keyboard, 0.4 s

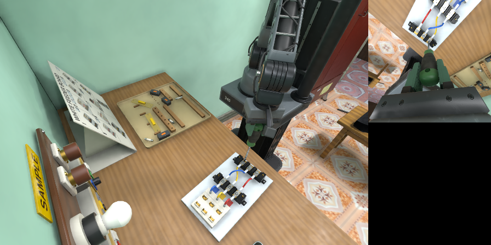R 222 468 425, -1 100 -2, -100 -1 -2, 31. Base. Camera 1484, 0 72 70, 100 0 0

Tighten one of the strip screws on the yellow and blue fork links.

> d1 s2 e49 x9
